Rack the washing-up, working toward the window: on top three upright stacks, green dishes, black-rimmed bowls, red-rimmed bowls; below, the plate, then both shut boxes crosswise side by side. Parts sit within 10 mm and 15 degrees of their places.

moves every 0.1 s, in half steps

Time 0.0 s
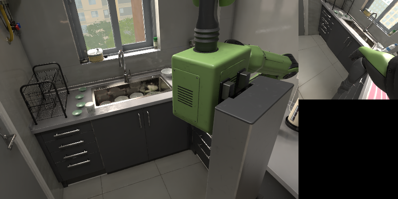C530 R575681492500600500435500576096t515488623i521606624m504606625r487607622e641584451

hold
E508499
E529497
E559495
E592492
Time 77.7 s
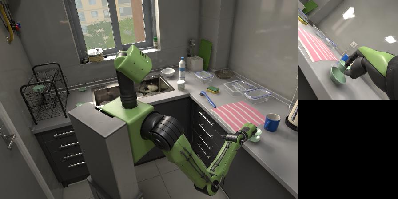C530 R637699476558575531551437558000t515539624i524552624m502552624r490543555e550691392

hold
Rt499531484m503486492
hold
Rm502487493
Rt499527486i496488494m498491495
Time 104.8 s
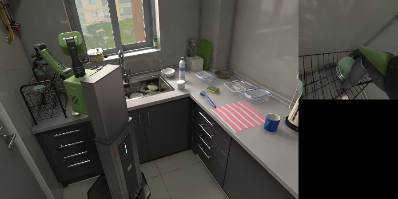C530 R265629624500600500414500551072t515504625i524591625m506590626r490542556e336628588

B494500504
B495500503
B497500502
B498500500
hold
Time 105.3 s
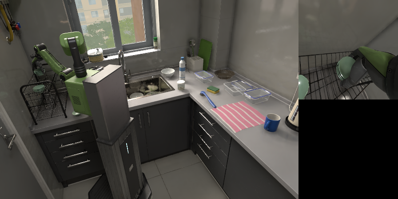C530 R265629621500600500413500550072t515504625i524591625m506590626r490542556e336628586

B499500498
B498500499
B497500500
B496500501
B495500502
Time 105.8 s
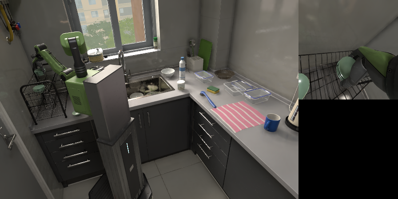C530 R267629621500600500414500550072t515504625i524591625m506590626r490542556e338628586

B494500503
Rm500489498r500501500 B493500504
B492500505
B492500505
B492500505
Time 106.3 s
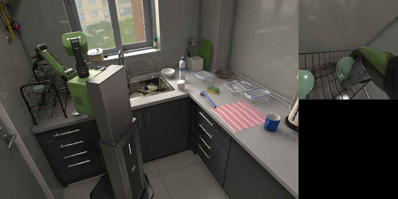C530 R269629618500600500413500550071t515504625i524591625m506589625r490543556e340628584

B491500505
B490500505
B489500505
B489500505
B489500505
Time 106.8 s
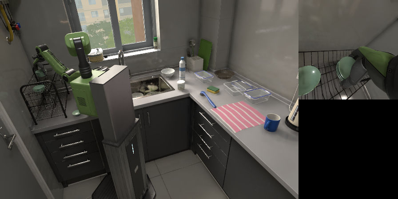C530 R272629614500600500412500548071t515504625i524591625m506589625r490543556e344628580

B489500506
B489500506
B490500505
B490500505
B490500505
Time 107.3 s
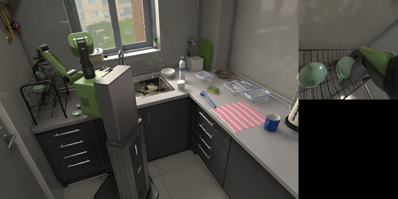C530 R275629609500600500412500547071t515504625i524591625m506589625r490543556e348628577

B490500505
B490500504
B491500503
B492500503
B493500503
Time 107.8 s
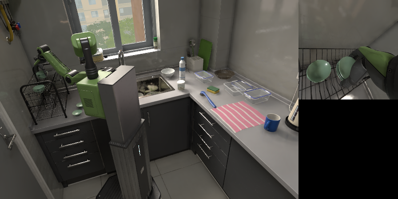C530 R278629605500600500411500546071t515504625i524591625m506589625r490543556e351628574

B493500503
B494500502
B495500501
B496500501
B497500500
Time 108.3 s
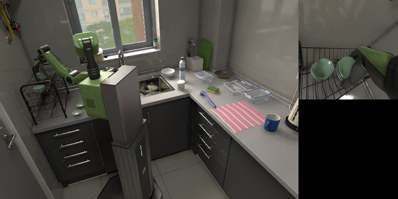C530 R280629603500600500411500545071t515504625i524591625m506589625r490543556e353628572

B498500500
hold
B494500501
B482500506
B473499511
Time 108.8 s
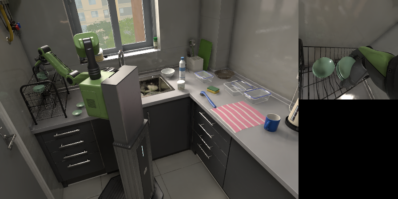C530 R282630602501600500411501545071t515504625i524591625m506589625r490543556e357628571

B474499514
B485499509
hold
hold
hold
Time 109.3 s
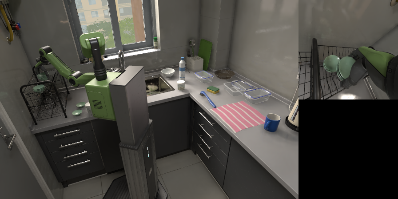C530 R286630594500600500409500542071t515504625i524591625m506589625r490543556e361628566

hold
hold
hold
hold
hold
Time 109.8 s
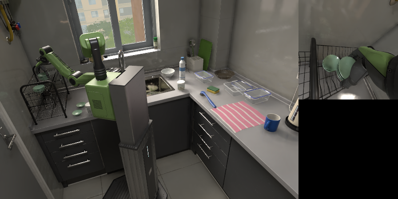C530 R287629595500600500409500542071t515504625i524591625m506589625r490543556e361628566

hold
hold
E511499
E536496
E570493
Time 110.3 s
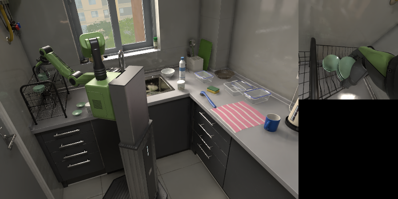C530 R287629595500600500409500542071t515504625i524591625m506589625r490543556e361628566

E602489
E624487
E632486
E624487
E600490
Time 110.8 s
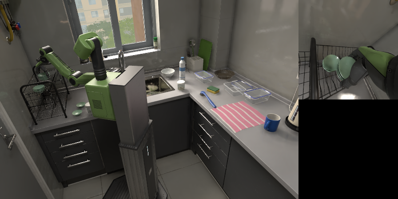C530 R287629595500600500409500542071t515504625i524591625m506589625r490543556e361628566

E565494
hold
hold
hold
hold
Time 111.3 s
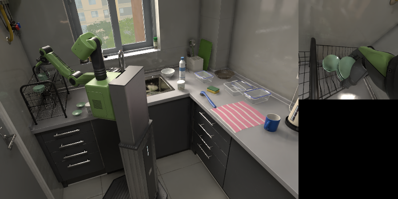C530 R287629595500600500409500542071t515504625i524591625m506589625r490543556e361628566

hold
hold
R489500490500498500500
R474504478498496501500
R453512465498492499500
R442520460498492499500
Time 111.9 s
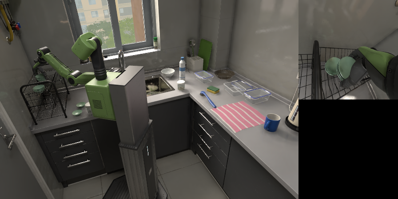C530 R282631591500600499408501539071t515504625i524591625m506589625r490543556e360625564

R451534465498494499500
R471546477498496501500
R487544489
R497534495
R499524498
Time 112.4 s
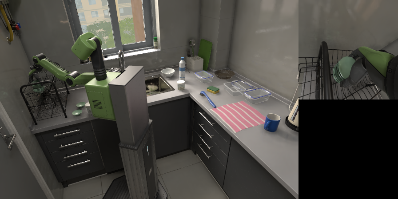C530 R274641586501600497407502536071t515504625i524591625m506589625r490543556e358626560

R501518498
R502508499
R502504499
R500504500499500498500
hold
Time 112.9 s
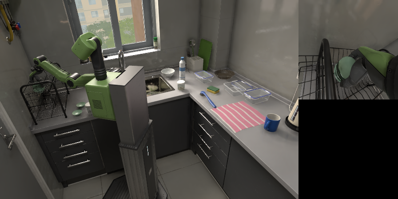C530 R274643586500600497407501536071t515504625i524591625m506589625r490543556e359628560

hold
Rt500517500i500490501m500492499
Rt500506500i500497500m500497499
Rt500499500i500501500m500501500
Rt500498500i499502500m500502500
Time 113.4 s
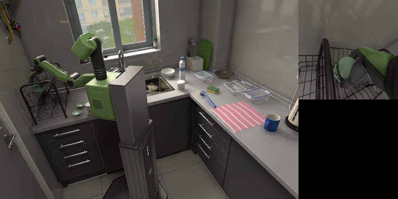C530 R274644586501600497407502536074t515502624i524592625m506590624r490543556e359628560

Rt500497500i500503500m500503501
Rt500497500i500504500m500503500
Rt501490499i500509500m500511500r500498504
Rt501492500i500507500r500499505
Rt500495500m500506501r500499505
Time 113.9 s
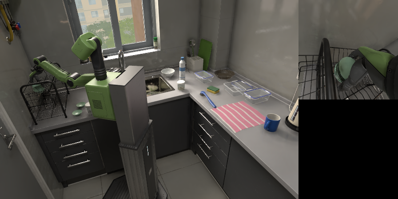C530 R274644586501600497407502536095t515492624i524602625m506602625r490542559e359628560

Rr500499505
Rr500499505
Rr500499504
R500498500
R502486499
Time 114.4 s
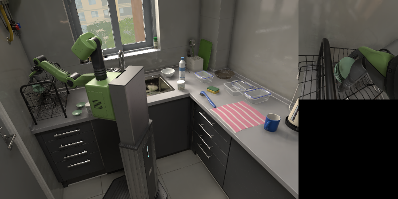C530 R274644585501600497407502536096t515492624i524602625m506603626r490540566e359628560

R502470499499500498500
R500446500
R502428501
R517430508502502499500
R532446520502504501500
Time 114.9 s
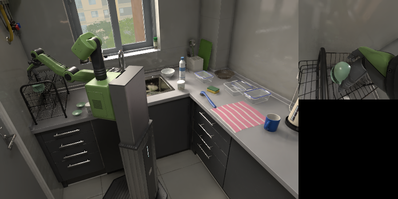C530 R276630586502600497407503537096t515492624i524602625m506603626r490540566e358617561

R550470534502506501500
R568490544505510503500
R578506546505512505500
R584518544508514506500
R587530541508516506500
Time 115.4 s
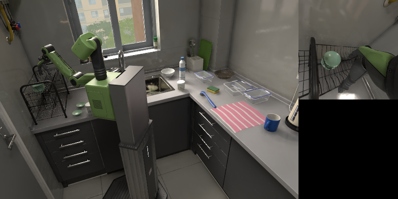C530 R293627597498600502411497545096t515492624i524602625m506603626r490540566e363633568

R589540539508518506500
R585550533508520506500
R583560526508520506500
R574570515507518502500
R566580505504514499500
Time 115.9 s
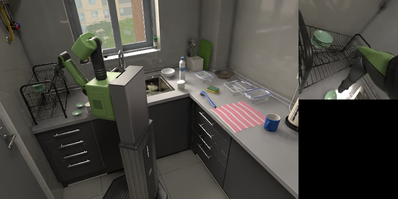C530 R315641605492599510420488559096t515492624i524602625m506603626r490540566e377657575

R554588492501510498500
R543592482498506494500
R535592474496502493500
R527592468494500493500
R523592461493498496500
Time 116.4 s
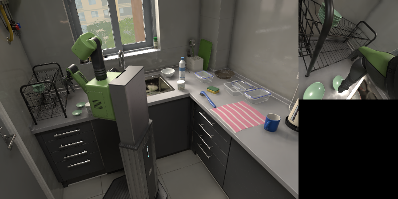C530 R327665600497600509423492563096t515492624i524602625m506603626r490540566e392676572

R522592459493496496500
R520592458493496496500
R516590459491494496500
R513588462493494496500
R510580468493496498500
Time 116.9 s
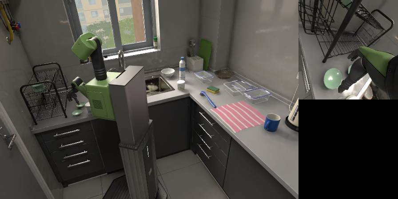C530 R331687589500600503420498560096t515492624i524602625m506603626r490540566e405690561

R509562479496496499500
R505542486
R500520494
R499506498
hold
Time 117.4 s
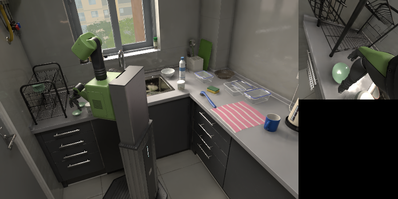C530 R333700585500600500419500558096t515492624i524602625m506603626r490540566e411694557

hold
R498512501
R496526501
R496540501500498500500
R498546501
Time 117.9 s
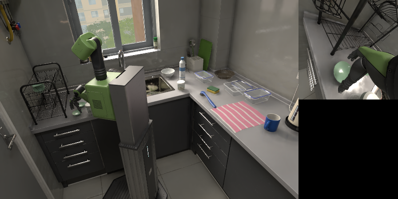C530 R332706586500600500418500558096t515492624i524602625m506603626r490540566e413695556

R500540500500498500500
R500528500
R500514500
hold
hold
Rt500504500i499495500m500497499
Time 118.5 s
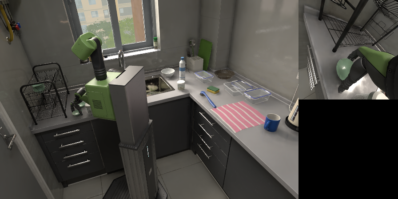C530 R332711586500600500418500557095t515492624i524602625m506603626r490540566e416696555

Rt500512500i499487500m500489500
Rt500511500i500488500m500488500
Rt500510500i500489500m500488500
Rt500501500i500499500
Rt500509501i499496501m500499500r500500499
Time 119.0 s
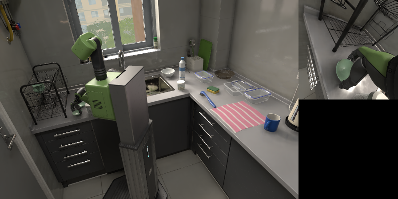C530 R332711586500600500418500557075t515500624i524591625m506589625r490540566e416696555

Rt501519501i499493501m500497500r500500497
Rt501525499i499489500m500493499
Rt501522499i499487500m500491499r500500497
Ri499486500r500500497
Rm500491499r500500497
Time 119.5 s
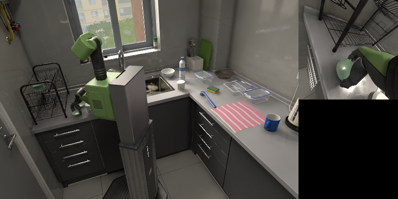C530 R332711586500600500418500557072t515504625i524591625m506590625r490540561e416696555

Rt501521499r500500497
R499498498
R498488499r500501497
R498476499
R500468500500502500500
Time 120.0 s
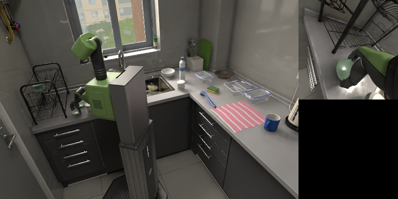C530 R332708586500600500418500557072t515504625i524591625m506590625r490541557e414695555

R500460500r500501499
R501446502500504500500
R500438508500506500500
R499446533500514500500r499501499
R496462561500524500500
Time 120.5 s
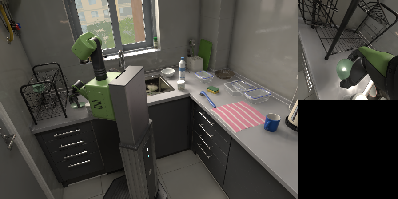C530 R332694590500600500423500564072t515504625i524591625m506590625r490543556e408691560

R496480586500530500500
R497496598500534500500
R496512596500530500500
R497522583500526500500
R501526560500516500500
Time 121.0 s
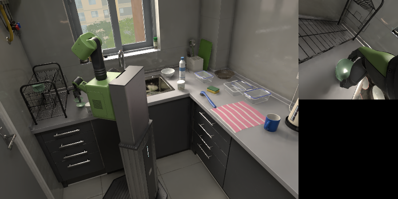C530 R331696614500600499443501582072t515504625i524591625m506590625r489543556e406684574

R501524535502508499500
R502516514
hold
hold
hold
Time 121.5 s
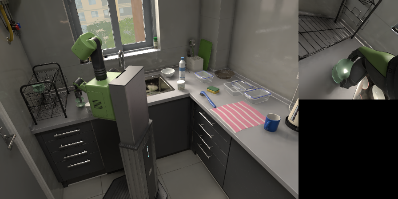C530 R331699616500600500444500583072t515504625i524591625m506590625r489543556e407683575

R499506502499504502500
R499512502496506501500
R499522502496506501500
R496530501496506501500
R498528501
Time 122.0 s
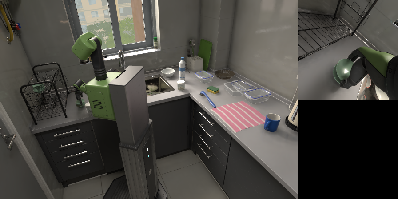C530 R330704617499600496448503586072t515504625i524591625m506590625r489543556e408684575

R500522500
R500516500500500500500
R499514498
R499508498
hold
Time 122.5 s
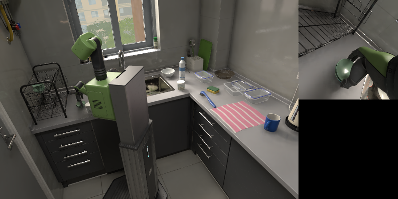C530 R330708617499600496448503586072t515504625i524591625m506590625r489543556e409685574

hold
R500500500t502516500i499490501m500494500
Rt500505500i500497500m500498500
Rt500499500i500501500m500501500
Rt500498500i500502500m500502500
Rt500497500i500503500m500503500
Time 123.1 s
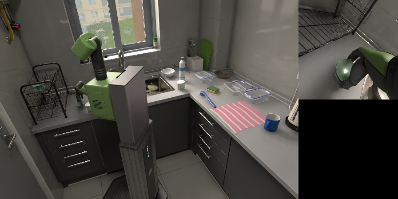C530 R330708617499600496448503586077t515501624i524594625m506592625r489543556e409685574

Rt500497500i500504500m500504500
Rt500491500i500509500m500510500r500498504
Ri500507500r500499505
Rr501499505
Rr501499506
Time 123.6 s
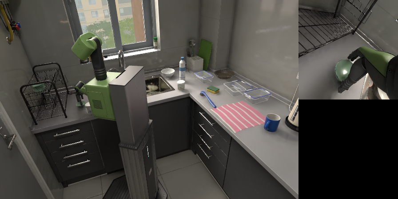C530 R330708617499600496448503586096t515491624i524602625m506602625r490541561e409685574

hold
Rr500499504
R499500498500498500500
R499504498502496499500
R499508498504494499500
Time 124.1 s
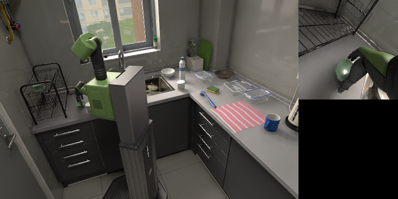C530 R330708617499600497447503585096t515491624i524602625m506602625r490540566e409685574

R502510499504492499500
R502510499504492499500
R502510499504494499500
R501510498502494499500
hold
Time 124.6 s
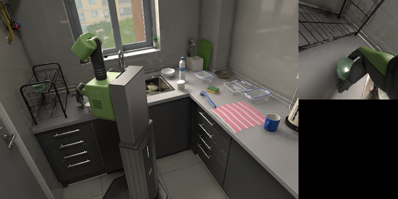C530 R330711617500600500442500581096t515491624i524602625m506602625r490540566e411686573

hold
R500500500501500502500
hold
R500500500500500500500
Rt500505500i500495500m500496500
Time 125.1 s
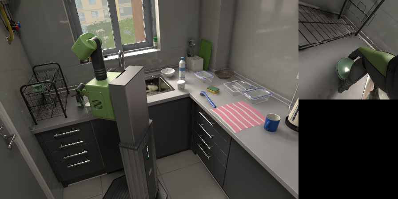C530 R330711617500600500442500581095t515492624i524602625m506602625r490540566e411687573

Rt500512500i500487500m500488500
Rt500512500i500488500m500488500
Rt500511500i500498500m500488500
Rt500503500i500499500m500499500
R500498500t500511501i499493501m500497500r500500498
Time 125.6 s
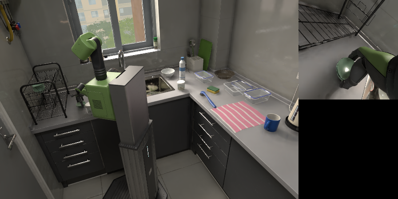C530 R330711617500600500442500581075t515502624i524592625m506591625r490540566e411687573

Rt500519500i499488500m500493499r500500497
Rt501522499i499487500m500491499r500500497
Rt502523499i499486500m500489499r500500497
Rr500500497
Rr500500497
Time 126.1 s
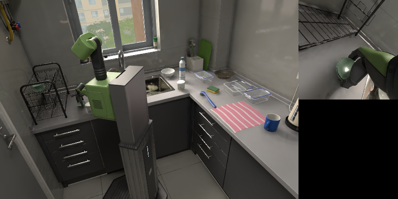C530 R330711617500600500442500581071t515504624i524591625m506589625r490540561e411687573

Rr500500497
R500496500
R500488500500502500500r500501498
R500476500
R500466500500504500500
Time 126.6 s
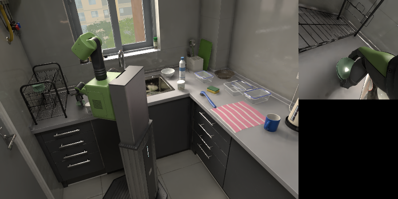C530 R330708617500600500442500582071t515504624i524591625m506589625r490541558e410686573

R500460500r500501499
R498444501500504500500
R496424501
R490408503500502500500r500501499
R484402502
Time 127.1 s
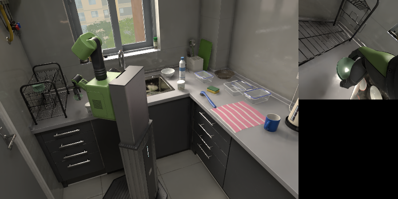C530 R329689617500600500445500583071t515504624i524591625m506589625r490542556e404681577

R480400501499498498500
R478400502499494498500
R475400500500492500500
R473400499500490500500
R470402496500488500500
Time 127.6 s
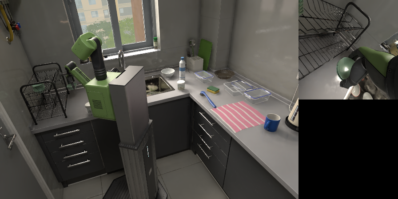C530 R322663618501600500439500580071t515504624i524591625m506589625r490543556e389666581

R467402492500486500500
R462406487501484502500
R456408483501480502500
R448416475500476500500
R439424466500474500500
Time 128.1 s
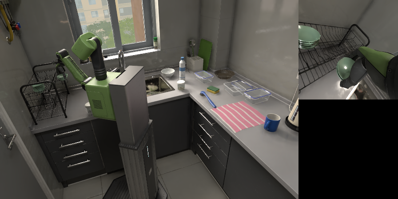C530 R310639613500600499426501567071t515504624i524591625m506589625r490543556e374647579

R431436458500472500500
R426444453500472500500
R424452448501474502500
R423460444501474502500
R422470440501476502500
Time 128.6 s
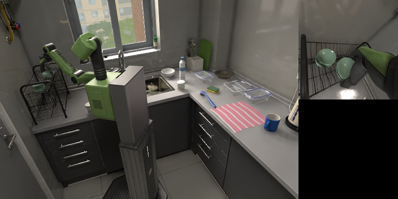C530 R291626600501600499411501546071t515504624i524591625m506589625r490543556e363628570

R423480436501478502500
R429496436501482502500
R438510444501484502500
R457522462501490502500
R475526478
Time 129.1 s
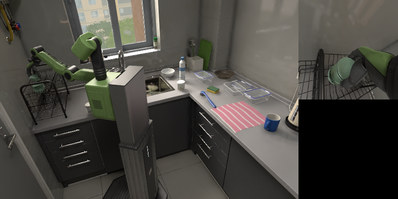C530 R275627586500600500406500534071t515504624i524591625m506589625r490543556e358615561

R491518490
hold
R500498500500500500500
hold
hold
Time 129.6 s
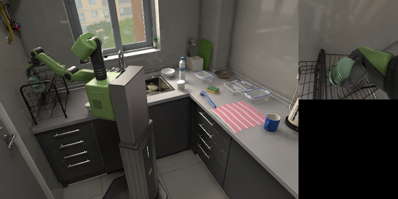C530 R274629586500600500406500533071t515504624i524591625m506589625r490543556e358616560

R502514499498502501500
R502528499496506499500
R500534500
R498528501498502499500
R500524500
